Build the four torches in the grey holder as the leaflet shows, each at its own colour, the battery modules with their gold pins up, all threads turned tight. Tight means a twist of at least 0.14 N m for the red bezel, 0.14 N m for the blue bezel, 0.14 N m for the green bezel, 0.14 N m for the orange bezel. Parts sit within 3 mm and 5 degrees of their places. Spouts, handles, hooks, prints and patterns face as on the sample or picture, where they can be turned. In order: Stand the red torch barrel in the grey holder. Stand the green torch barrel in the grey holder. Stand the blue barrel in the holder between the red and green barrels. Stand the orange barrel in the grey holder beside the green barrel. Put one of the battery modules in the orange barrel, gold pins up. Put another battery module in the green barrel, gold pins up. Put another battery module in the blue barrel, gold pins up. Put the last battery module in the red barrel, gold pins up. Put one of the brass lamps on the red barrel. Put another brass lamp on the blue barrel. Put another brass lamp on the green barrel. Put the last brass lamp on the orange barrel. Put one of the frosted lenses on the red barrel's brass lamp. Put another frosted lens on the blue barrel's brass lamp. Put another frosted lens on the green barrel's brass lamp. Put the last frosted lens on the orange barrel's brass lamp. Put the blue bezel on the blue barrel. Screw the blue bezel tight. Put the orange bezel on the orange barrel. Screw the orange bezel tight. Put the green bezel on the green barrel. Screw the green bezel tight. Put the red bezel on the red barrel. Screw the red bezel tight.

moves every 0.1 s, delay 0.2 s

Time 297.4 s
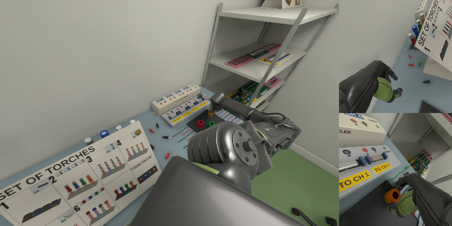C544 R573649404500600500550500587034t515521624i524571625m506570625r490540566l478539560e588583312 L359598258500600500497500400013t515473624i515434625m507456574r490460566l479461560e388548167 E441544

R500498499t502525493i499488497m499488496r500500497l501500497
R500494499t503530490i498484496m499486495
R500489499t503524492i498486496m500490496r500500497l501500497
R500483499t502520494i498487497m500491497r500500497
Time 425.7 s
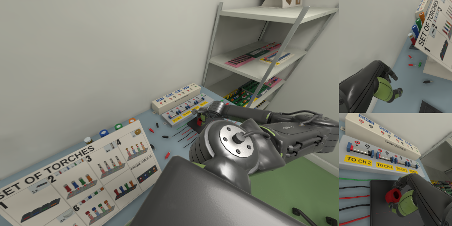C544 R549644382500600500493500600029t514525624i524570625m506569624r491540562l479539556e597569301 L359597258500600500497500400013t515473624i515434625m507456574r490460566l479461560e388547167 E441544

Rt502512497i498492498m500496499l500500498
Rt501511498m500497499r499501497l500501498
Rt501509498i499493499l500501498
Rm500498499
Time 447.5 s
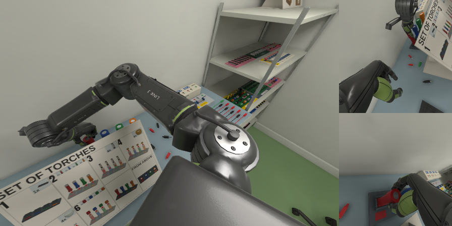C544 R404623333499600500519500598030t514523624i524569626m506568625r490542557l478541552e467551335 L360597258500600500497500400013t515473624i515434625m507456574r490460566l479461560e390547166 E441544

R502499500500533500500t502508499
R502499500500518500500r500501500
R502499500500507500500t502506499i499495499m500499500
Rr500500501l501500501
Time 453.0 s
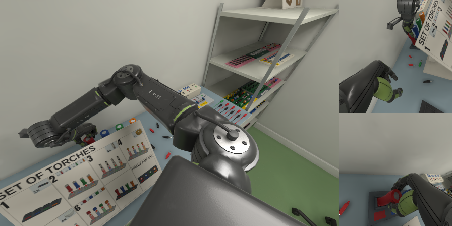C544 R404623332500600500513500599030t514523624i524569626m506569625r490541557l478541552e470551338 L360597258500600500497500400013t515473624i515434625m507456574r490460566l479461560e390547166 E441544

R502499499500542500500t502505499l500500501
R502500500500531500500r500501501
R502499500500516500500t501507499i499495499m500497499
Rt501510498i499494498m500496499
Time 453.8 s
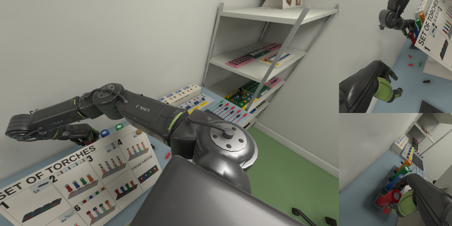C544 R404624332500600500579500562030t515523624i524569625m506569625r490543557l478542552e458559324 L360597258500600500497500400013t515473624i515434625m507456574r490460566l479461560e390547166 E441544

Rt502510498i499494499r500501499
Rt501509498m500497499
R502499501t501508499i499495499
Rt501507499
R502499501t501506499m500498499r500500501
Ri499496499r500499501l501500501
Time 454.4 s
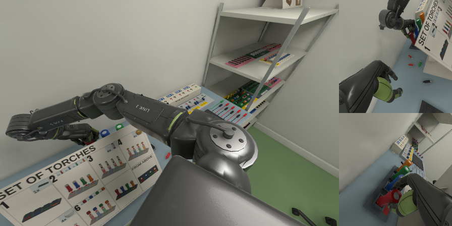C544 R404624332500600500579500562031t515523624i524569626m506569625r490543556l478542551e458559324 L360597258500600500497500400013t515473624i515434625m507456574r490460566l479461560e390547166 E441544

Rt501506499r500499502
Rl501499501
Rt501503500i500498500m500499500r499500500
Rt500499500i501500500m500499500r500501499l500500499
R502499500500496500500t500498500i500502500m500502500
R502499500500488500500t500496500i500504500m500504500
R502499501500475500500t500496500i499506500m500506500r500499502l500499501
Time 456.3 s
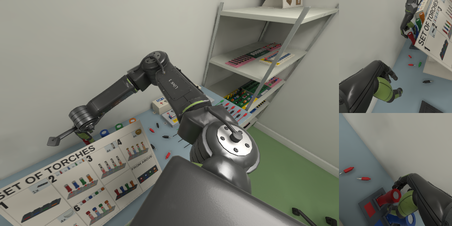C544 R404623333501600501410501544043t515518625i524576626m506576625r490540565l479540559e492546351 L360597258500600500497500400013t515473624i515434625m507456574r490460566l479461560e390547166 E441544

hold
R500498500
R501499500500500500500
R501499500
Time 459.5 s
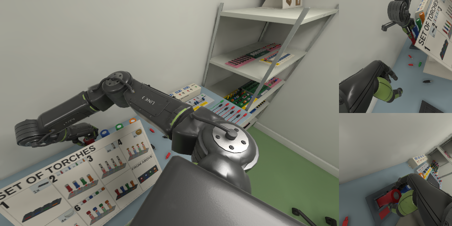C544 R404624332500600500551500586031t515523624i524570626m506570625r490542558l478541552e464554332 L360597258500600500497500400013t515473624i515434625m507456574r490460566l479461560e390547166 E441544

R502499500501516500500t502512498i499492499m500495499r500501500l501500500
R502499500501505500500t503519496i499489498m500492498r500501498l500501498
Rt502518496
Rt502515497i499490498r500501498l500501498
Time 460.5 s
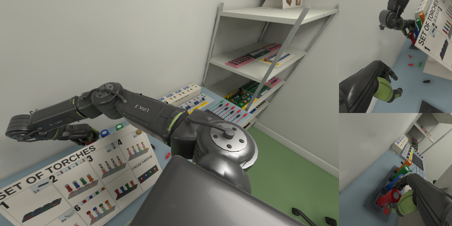C544 R404624332500600501579500561031t516523624i524570626m506569625r490543557l478542552e458558324 L360597258500600500497500400013t515473624i515434625m507456574r490460566l479461560e390547166 E441544

Rt501506499
Rt501507499i499495499m500498499
Rt500504500i500498500m500499500r500500499
Rt500499500i501500500m500500501r500500499l499500500
R502499500500496500500t500498500i500502500m500502500
R502499500499489500500t500496500i500504500m500504500
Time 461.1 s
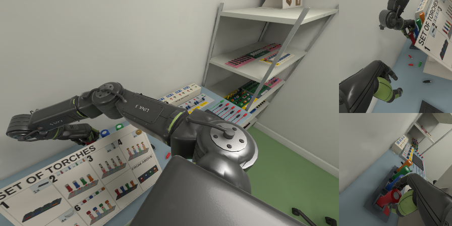C544 R404624332500600501579500562031t515523624i524570626m506569625r490541560l479540554e458558324 L360597258500600500497500400013t515473624i515434625m507456574r490460566l479461560e390547166 E441544

R502499501499476500500t500496500i499505500m500505500
R502499501500461500500i500504500m500504500r500500502l501500501
R502498501500452500500t500499500r500499504l501499503
R502498500499449500500r500499504l501499504
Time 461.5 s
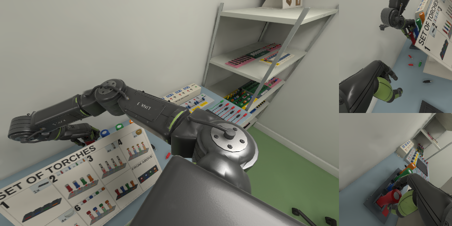C544 R404624333500600500566500576039t515519625i524574626m506573625r490541559l478540554e460556327 L360597258500600500497500400013t515473624i515434625m507456574r490460566l479461560e390547166 E441544

R502499501499449500500r500499504l500499504
R502499501499449500500l500500502
R502499501499449500500r500500502l500500502e534488525
R502499501499449500500
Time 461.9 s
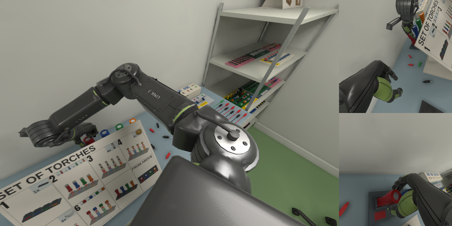C544 R404624333500600500495500600042t515518625i524576626m506575625r490540564l479539558e471549339 L360597258500600500497500400013t515473624i515434625m507456574r490460566l479461560e390547166 E441544

R501499501499448500500
R500499500499449500500
R499499500499454501500e524496511
R499498500499463501500
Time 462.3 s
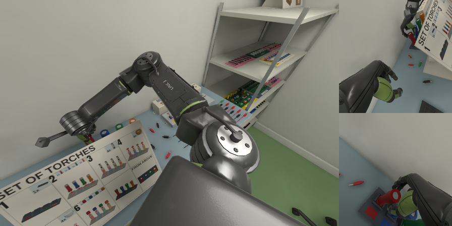C544 R404623333501600500426500567042t515518625i524576626m506575625r490540566l478539560e487545349 L360597258500600500497500400013t515473624i515434625m507456574r490460566l479461560e390547166 E441544

R499498501499477501500
R500499500500490501500
R500499500500498500500
hold
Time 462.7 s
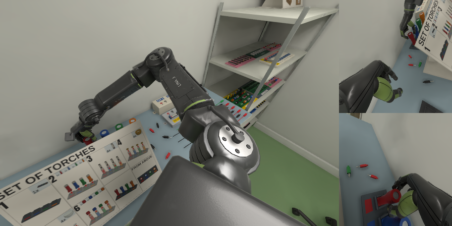C545 R403623333500600500402500518042t515518625i524576626m506575625r490540566l478539560e494543352 L360597258500600500497500400013t515473624i515434625m507456574r490460566l479461560e390547166 E441544

hold
hold
hold
hold
R501499498
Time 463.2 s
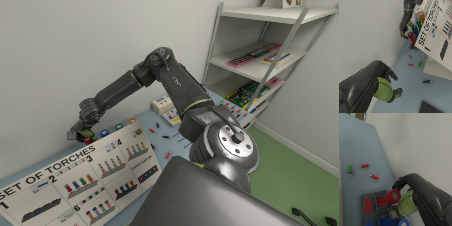C544 R403623333500600500401500516042t515518625i524576626m506575625r490540566l478539560e494543352 L360597258500600500497500400013t515473624i515434625m507456574r490460566l479461560e390547166 E441544

hold
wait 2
R502499499t500505500i500494500m500495500
R503499499
Rt500505500i500495500m500495500
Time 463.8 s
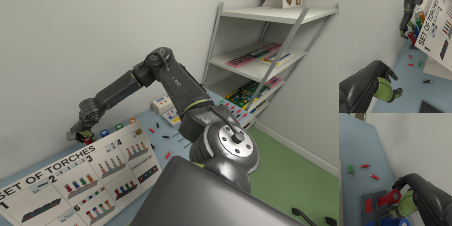C544 R403623333500600500401500516042t515518625i524575626m506575625r490540566l478539560e494543352 L360597258500600500497500400013t515473624i515434625m507456574r490460566l479461560e390547166 E441544

R502499500t500504499i500497499m500498499
Rt501512497i499493498m500495498r500500498l501500498
R501499500500503500500t502520495i498490497m500492497r500500497
R502499500500514500500l501500497
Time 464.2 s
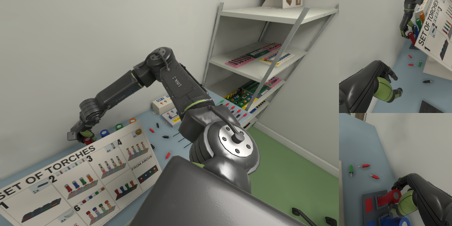C544 R404623333500600500401500516032t515523624i524570625m506570625r490540566l478539560e495543352 L360597258500600500497500400013t515473624i515434625m507456574r490460566l479461560e390547166 E441544

R502499500501526500500i499489498m499491498r500500497
R502499499501538500500t502517496i499490498m499492498r500500497l501500497
R502499499501546500500t501515496m500493498
R501499499501549500500t501513497i499492498m500495498r499500497l500500498
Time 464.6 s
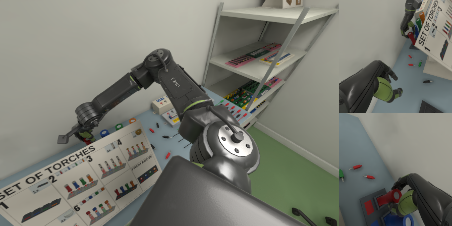C545 R404623333500600500410500543029t515525624i524569625m506569625r491540562l479539556e493544352 L360597258500600500497500400013t515473624i515434625m507456574r490460566l479461560e390547166 E441544

R501499499501549500500t501510498i499494499m500496499l500500498e463504478
R501499499501549500500t501509498r500501497l500500498
R501499499501550500500t502508499i499495499m500496499r500501498l500501498
R501499499501550500500t502507499m500497499
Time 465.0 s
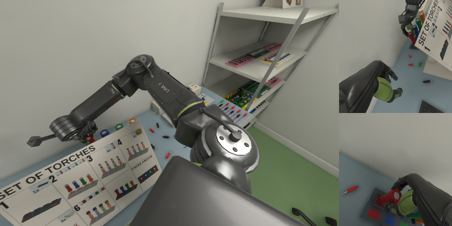C544 R404623333500600500461500592030t514524624i524569626m506569625r490540559l479539553e480547345 L360597258500600500497500400013t515473624i515434625m507456574r490460566l479461560e390547166 E441544

R501500499501549500500t502507499r499501499l500501499
R501500499500549500500t501506499i499496499m500498499r500502500l500501500
R501499500500547500500r500502500
R502499500501539500500
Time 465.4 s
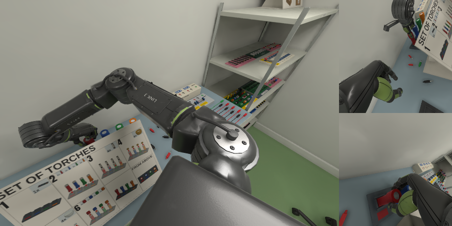C544 R404624332500600500536500593031t515523624i524569626m506569625r490541557l478540552e466552334 L360597258500600500497500400013t515473624i515434625m507456574r490460566l479461560e390547166 E441544

R502500500501529500500t501507499m500497499
R502499500500516501500t502508498i499495499
hold
R502499501500500500500m500496499r500500499l500501499
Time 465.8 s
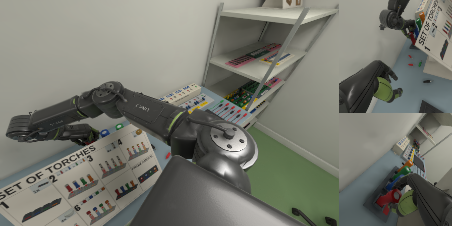C544 R404624332500600500579500562031t515524624i524570625m506570625r490543557l478541552e458558324 L360597258500600500497500400013t515473624i515434625m507456574r490460566l479461560e390547166 E441544

Rt501510498i499493499m500495499
Rt501513497
Ri499492498m500495498
Rt501512498i499493498
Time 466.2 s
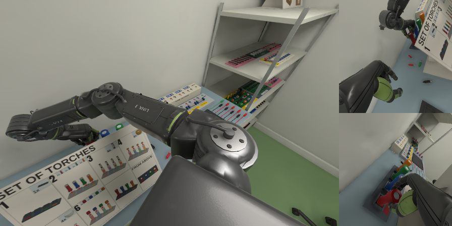C544 R404624332500600500579500561030t515524624i524569626m506569625r490542556l478542551e458558324 L360597258500600500497500400013t515473624i515434625m507456574r490460566l479461560e390547166 E441544

R502499501t501510498i499494498
Rm500496499
hold
Rt502511498
Rt502512498i499493499
hold
Rt501506499i500497499m500498499
Rt500499500i500500499m500499500
R502499501500496500500t500498500i500502500m500502500
R502499501500490500500t500496500i500504500m500504500
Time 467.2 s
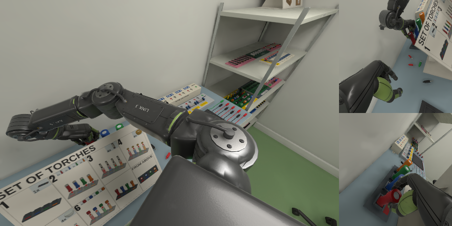C544 R404624332500600500579500561031t515523624i524570625m506569625r490542556l478542551e458558324 L360597258500600500497500400013t515473624i515434625m507456574r490460566l479461560e390547166 E441544

R502498501500478500500t500496500i500504500m500505500
R502498500500464500500m500503500
R502498501500456500500m500502500r500499502l501498502
R502499501499454500500i500501500r500498506l500499503
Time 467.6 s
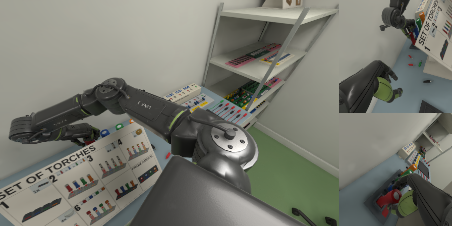C544 R404624333500600500561500579040t515519624i524574625m506574625r490542556l478542551e460556327 L360597258500600500497500400013t515473624i515434625m507456574r490460566l479461560e390547166 E441544

R502499501499453500500m500501500r500500505l500498505
R502499501499453500500r500499503
R502499501499453500500r500500502l500500502
R502499501499453500500r500500502l501500502
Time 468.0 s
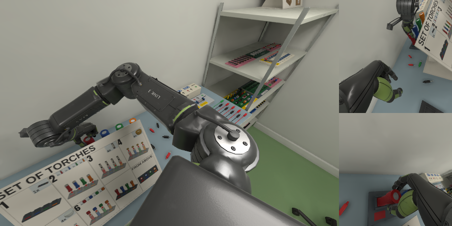C544 R404624333500600500494500600042t515518624i524575625m506575625r490541561l478540555e470550338 L360597258500600500497500400013t515473624i515434625m507456574r490460566l479461560e390547166 E441544

R501499501499453500500r500500502
R501499501499453500500r500500502l500500502e532495518
R500498500499458501500r500500502l500500502
R500499500499467501500
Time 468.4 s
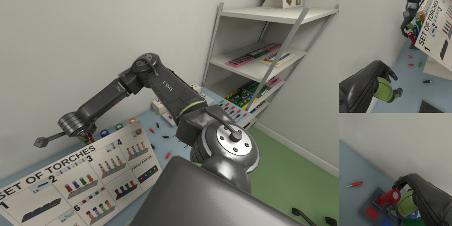C544 R404623333501600500430500571042t515518624i524575625m506575625r490541564l479539558e484546348 L360597258500600500497500400013t515473624i515434625m507456574r490460566l479461560e390547166 E441544

R500499500500478501500r500499501
R499498501500491501500
R500499500
hold
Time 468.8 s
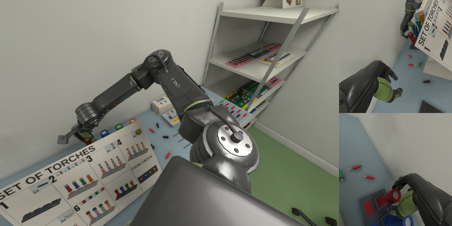C545 R404623333500600501406499535042t515518624i524575625m506575625r490540566l478539559e493545352 L360597258500600500497500400013t515473624i515434625m507456574r490460566l479461560e390547166 E441544

R501499499500500500500
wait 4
R501499499
hold
hold
hold
R502500499t500505500i500496500m500495500
hold
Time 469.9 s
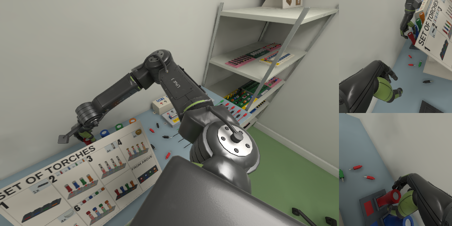C544 R404623333500600500406500535042t515518624i524575625m506575625r490540566l478539559e493545352 L360597258500600500497500400013t515473624i515434625m507456574r490460566l479461560e390547166 E441544

R502499499t500505500i500496500m500495500
Ri499499500m500499500
Rt501514497i499494499m500494498r500501498l500500498
R501499500500503500500t502524493i498489497m499489496r500500497
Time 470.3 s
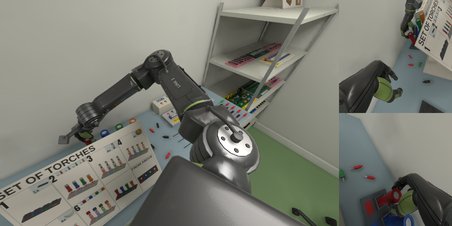C544 R404624333500600500406500535033t515523624i524571625m506570625r490540566l478539559e493545352 L360597258500600500497500400013t515473624i515434625m507456574r490460566l479461560e390547166 E441544

R502499500500515500500t502525492i499487497m499488496r500500497l501500497
R502499500500528500500t502523493m500488496r500500497
R502499499501541500500t502520494r500500497l501501498e472500486
R502499499501549500500t502518495i498490498m500490497r500500497l500501498
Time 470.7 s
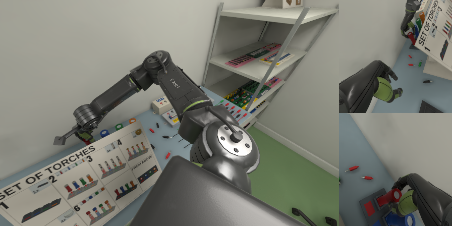C545 R404624333500600500413500549029t515526624i524570625m506569625r490540563l479540557e492546352 L360597258500600500497500400013t515473624i515434625m507456574r490460566l479461560e390547166 E441544

R501499499501553500500t502515496i498492498m499492498r500500497l500500498
R500499499501553499500t502512497i499494499m499494498l500500498
R500499499501553499500t502510498i499495499m500495498r500501497l500501498
R501499499501553500500t502509498l500501498
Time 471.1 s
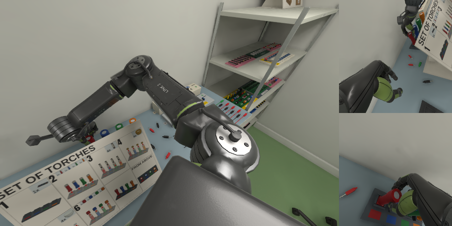C544 R404624333499600500468500595029t515525624i524570625m506569625r491540559l479540554e479547345 L360597258500600500497500400013t515473624i515434625m507456574r490460566l479461560e390547166 E441544

R501499499501553500500l500501498
R501499499501551500500t501509498m500495499r499501499
R502499499501543500500t501510498
R502499500500531501500t502511498i499494499r499502499
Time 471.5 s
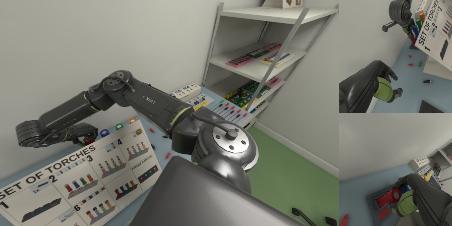C544 R404624332500600500547500588030t515524624i524570625m506569625r491541557l478541552e464553332 L360597258500600500497500400013t515473624i515434625m507456574r490460566l479461560e390547166 E441544

R502499501500517501500m500494498
R502499501
hold
Rt501510498i500495499m500495499
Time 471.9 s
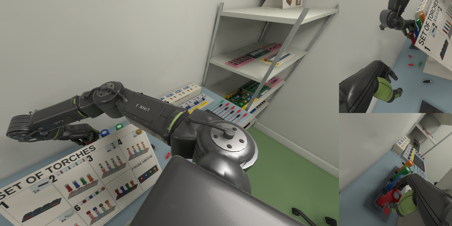C544 R404624332500600500577500564030t515524624i524570625m506569625r490543556l478542551e458558324 L360597258500600500497500400013t515473624i515434625m507456574r490460566l479461560e390546166 E441544

hold
Rt501509498
Ri499496499m500496498
R502498501t501508498
hold
Rt501509498i499495499
Rt501512498i499494499m500494499
Rt501513497m500494498
Rt501507499i500497499m500497499
Rt500499500i500500499m500500499
R502499501500495500500t500497500i500502500m500502500
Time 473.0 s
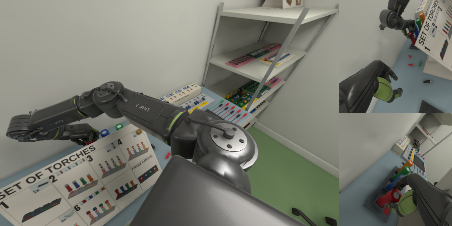C544 R404624332500600500577500564030t515524624i524570625m506569625r490543556l478542551e458558324 L360597258500600500497500400013t515473624i515434625m507456574r490460566l479461560e390547166 E441544

R502499501500488500500t500496500i500504500m500504500
R502499500500475500500t500496500i500504500m500504500
R502499501499459500500i500503500m500503500r500499501l500499501
R502498501499450500500m500502500r500499502l500500503
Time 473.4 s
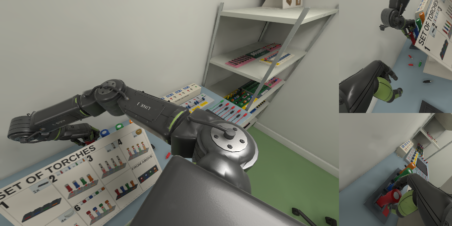C544 R404624332500600500567500574037t515521624i524573625m506572625r490543556l478542551e459557326 L360597258500600500497500400013t515473624i515434625m507456574r490460566l479461560e390547166 E441544

R503498501500447500500r500498506l500499503
R503499501499446500500m500501500r500499504l501498506
R502500501499446500500
R501499501499446500500r500498503l500500503
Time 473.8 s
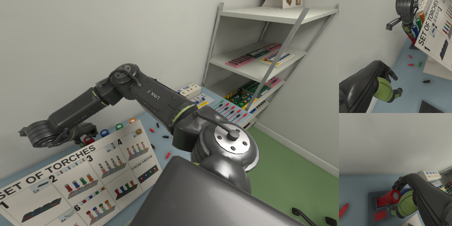C544 R404623333500600501498499600041t515518624i524575625m506575625r490541560l478541554e469550337 L360597258500600500497500400013t515473624i515434625m507456574r490460566l479461560e390547166 E441544

R501499500499447500500r500498503l500500502
R501499500499452500500r500499503e533495518
R500499500499462500500
R499499501499475501500r500501501
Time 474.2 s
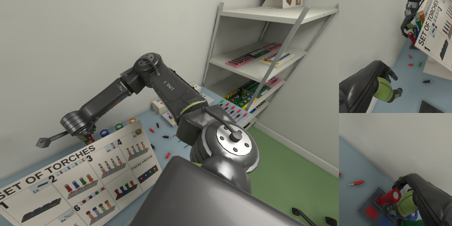C544 R404623333501600500425500567042t515518624i524575625m506575625r490539564l478539559e485546348 L360597258500600500497500400013t515473624i515434625m507456574r490460566l479461560e390547166 E441544

R500499501500489501500r500501501
Rr500501501
hold
hold
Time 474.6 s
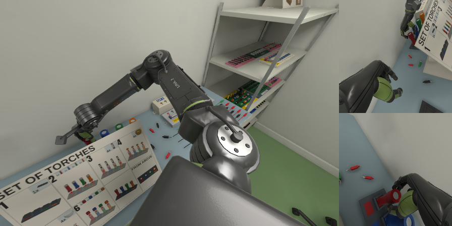C545 R404623333500600501408500540042t515518624i524575625m506575625r490540565l478539559e492545352 L360597258500600500497500400013t515473624i515434625m507456574r490460566l479461560e390547166 E441544

Rt500510500i500490500m500490500
R501499499t501510499i499496500m500496499r500500499
Rt500503500i500497500m500497500r500500501
R501499499t500506499i499496499m500497499r500500501l501500500
R501499499500501500500t502521494i499487497m499488497r500500498l501500498
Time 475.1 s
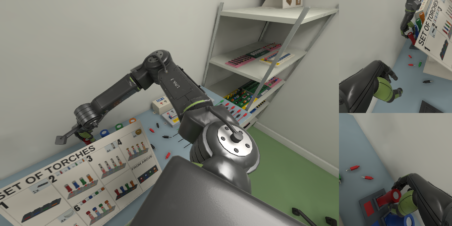C544 R404623333500600501409499541032t515523624i524571625m506570625r490540566l478539559e492545352 L360597258500600500497500400013t515473624i515434625m507456574r490460566l479461560e390547166 E441544

R501499499500502500500t504536486i498480494m499483493
R501499500500508500500t505540483i497479493m499482492r500500497l501500497
R502499500500516500500i497478493m500481492r500500497
R502499499500524500500r500500497l501500498
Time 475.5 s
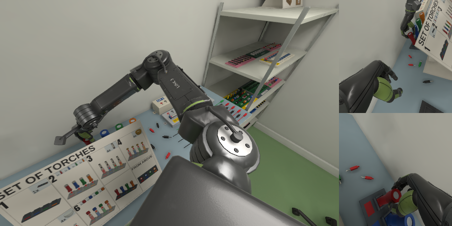C544 R404623333500600501409500542028t515525624i524569625m506568625r490540564l479539558e492545352 L360597258500600500497500400013t515473624i515434625m507456574r490460566l479461560e390547166 E441544

R502499499500528500500t504537484i497479493m499482493r500500497l500500498
R502499499501530500500t504534487i496482495m499484494r500500497l500500498
R502499500501531500500t505530490i497484496m499486495l500500498e476501486
R501499500500531500500t506526491i498486496m500487495r500501497l500501498
